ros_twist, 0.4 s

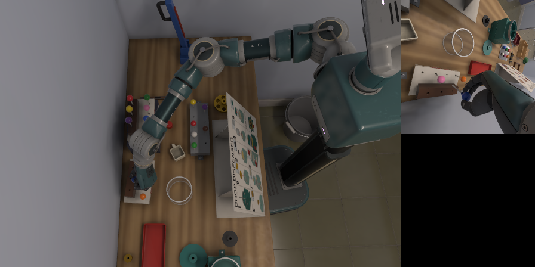R 692 24 176, 67 -6 -74, -46 74 -48, 15, tips 15 32 124, 24 63 125, 6 62 126, -10 43 56, -22 41 51. Camera 514 282 1268, -7 -33 -94, -98 19 1

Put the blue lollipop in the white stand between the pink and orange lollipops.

twist: {linear: {x: -0.048, y: 0.000, z: -0.109}, angular: {x: 0.06, y: 0.02, z: 0.00}}
gripper: {position: 0.001}
thumb: {thumb_x: 0.000, thumb_y: 0.000, thumb_z: 0.000}
index: {index_x: 0.000, index_y: 0.000, index_z: 0.000}
middle: {middle_x: 0.000, middle_y: 0.000, middle_z: 0.000}
ring: {ring_x: 0.000, ring_y: 0.000, ring_z: 0.000}
little: {little_x: 0.000, little_y: 0.000, little_z: 0.000}
